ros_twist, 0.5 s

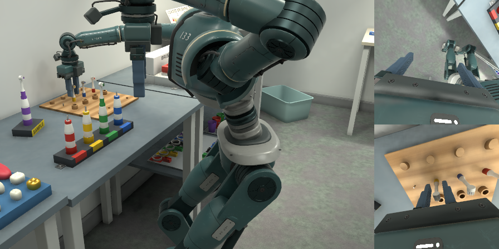R 540 -435 848, 0 0 -100, -49 -87 0, 28. L 233 345 1138, 0 0 -100, 0 -100 0, 110. Base. Camera 199 1117 1381, -7 -91 -40, -100 8 1

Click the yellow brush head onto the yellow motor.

right_twist: {linear: {x: 0.000, y: 0.000, z: -0.035}, angular: {x: 0.00, y: 0.00, z: 0.00}}
right_gripper: {position: 0.028}
left_twist: {linear: {x: 0.000, y: 0.000, z: 0.000}, angular: {x: 0.00, y: 0.00, z: 0.00}}
left_gripper: {position: 0.110}
cmd_vel: {linear: {x: 0.000, y: 0.000}, angular: {z: 0.000}}
